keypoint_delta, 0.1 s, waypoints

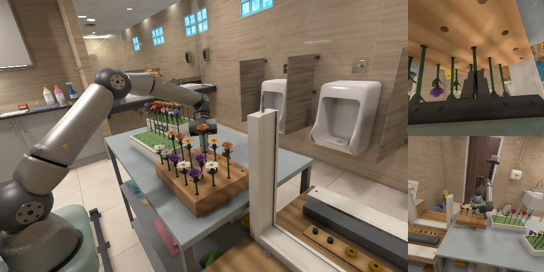R -29 314 680, 1 67 -74, 100 0 2, 5. Base. Camera 566, -4 35 93, 99 10 0

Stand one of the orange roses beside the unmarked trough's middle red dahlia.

R495456505505499501496499501 B500500500
